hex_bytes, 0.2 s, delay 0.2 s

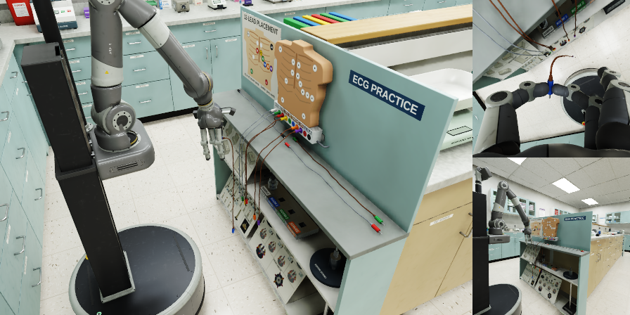R -84 734 1224, 21 95 24, -19 28 -94, 4, tips 0 -16 158, 30 94 176, 0 11 160, -30 94 176. Base. Camera 1580, -1 56 83, 100 2 0

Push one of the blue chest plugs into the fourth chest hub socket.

80F7E37A5800800800FFF800800800800800800800800800800800800800800800
